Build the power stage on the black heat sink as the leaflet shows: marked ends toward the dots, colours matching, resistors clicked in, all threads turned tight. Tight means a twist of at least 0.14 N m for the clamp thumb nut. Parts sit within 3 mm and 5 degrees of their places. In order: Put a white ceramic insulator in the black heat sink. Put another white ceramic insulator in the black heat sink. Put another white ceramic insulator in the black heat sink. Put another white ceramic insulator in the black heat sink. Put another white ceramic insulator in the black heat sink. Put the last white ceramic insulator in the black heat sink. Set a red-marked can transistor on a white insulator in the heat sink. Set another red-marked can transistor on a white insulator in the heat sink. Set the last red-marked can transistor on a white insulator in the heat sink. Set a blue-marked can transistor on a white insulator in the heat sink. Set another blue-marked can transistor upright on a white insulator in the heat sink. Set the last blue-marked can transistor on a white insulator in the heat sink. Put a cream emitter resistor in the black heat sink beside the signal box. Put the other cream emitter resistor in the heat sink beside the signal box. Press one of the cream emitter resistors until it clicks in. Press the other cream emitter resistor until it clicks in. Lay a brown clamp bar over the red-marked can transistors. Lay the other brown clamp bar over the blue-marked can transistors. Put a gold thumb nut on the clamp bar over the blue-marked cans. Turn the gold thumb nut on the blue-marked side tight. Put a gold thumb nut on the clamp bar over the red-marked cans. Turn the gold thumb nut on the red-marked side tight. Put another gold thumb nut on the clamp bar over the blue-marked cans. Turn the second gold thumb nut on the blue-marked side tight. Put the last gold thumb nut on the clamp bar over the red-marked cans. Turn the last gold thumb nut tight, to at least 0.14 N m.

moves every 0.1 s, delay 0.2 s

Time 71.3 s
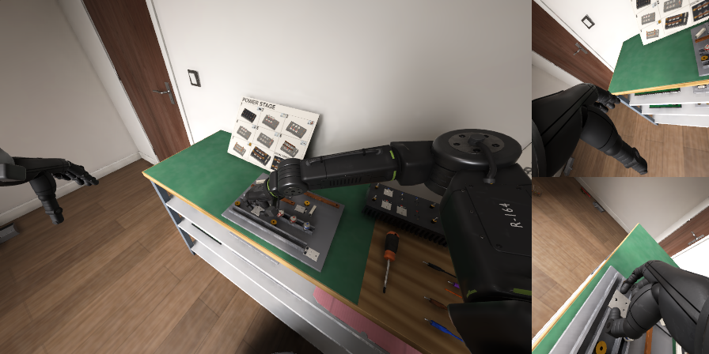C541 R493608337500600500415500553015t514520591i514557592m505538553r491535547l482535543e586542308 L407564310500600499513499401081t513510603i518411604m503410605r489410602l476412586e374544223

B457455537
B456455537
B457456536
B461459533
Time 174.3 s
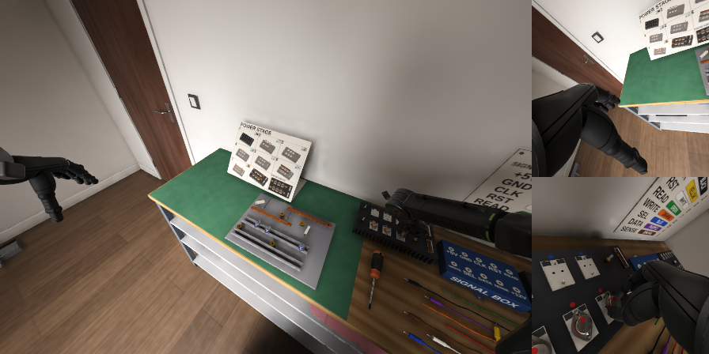C541 R628645342500600500600500497006t512527604i513553605m505538553r492534548l482534544e617562279 L406563311500600500513500401081t513510603i518411604m503410605r489410602l476412586e370543227

R499503499502502500500
R499505499
R500506498
R500506498
R500506498
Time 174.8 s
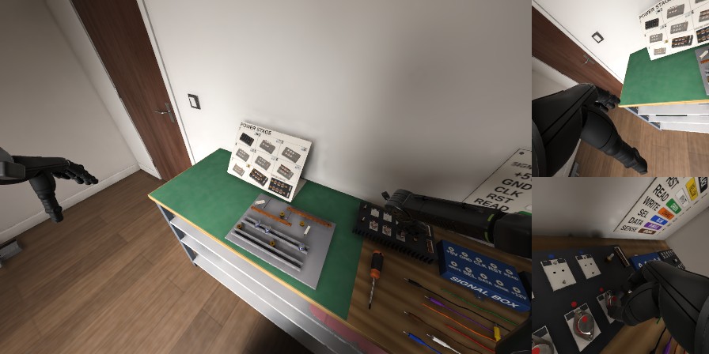C541 R628646342500600502600500496006t512527604i513553605m505538553r492534548l482534544e617563279 L406563311500600500513500401081t513510603i518411604m503410605r489410602l476412586e370543227

R500507499
hold
hold
hold
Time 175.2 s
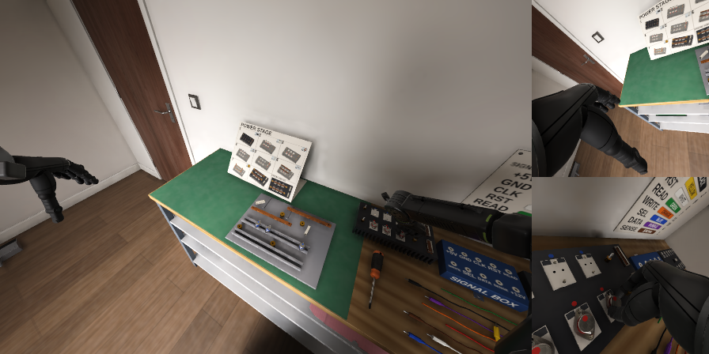C540 R628646343501600502600499495006t512527604i513553605m505538553r492534548l482534544e617563280 L406563311500600500513500401081t513510603i518411604m503410605r489410602l476412586e371543227

R501502499
R501498498
R501496499
R501495499
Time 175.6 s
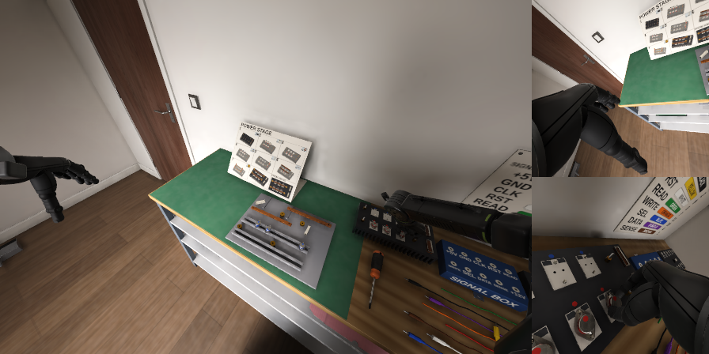C540 R628646343501600502600499496006t512527604i513553605m505538553r492534548l482534544e617563280 L406563311500600500513500401081t513510603i518411604m503410605r489410602l476412586e371543227

R500495498
R499496498
hold
hold
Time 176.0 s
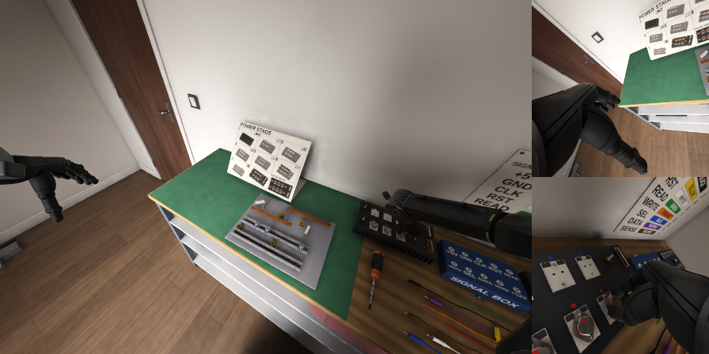C541 R628645342500600502600500495006t512527604i513554605m505538553r492534548l482534544e617562278 L406563311500600500513500401081t513510603i518411604m503410605r489410602l476412586e370543227

hold
hold
hold
hold
